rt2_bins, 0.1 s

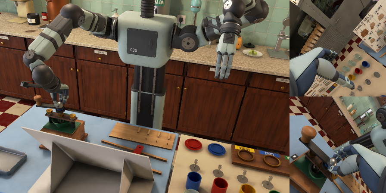R 465 -247 205, -1 0 -100, -100 -3 1, 22, tips 14 21 105, 21 57 105, 5 54 105, -8 36 47. L 438 344 445, 0 0 -100, -100 0 0, 81, tips 13 10 103, 18 -89 104, 3 -89 105, -11 -90 102. Base. Camera 1241 282 776, -84 -19 -51, -25 97 6

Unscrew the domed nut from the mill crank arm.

0 128 128 128 128 128 90 165 128 126 128 128 131 128 128 131 128 128 128 129 128 128 128 128 128 128 0 128 128 128 128 128 128 128 128 128 128 128 128 128 128 128
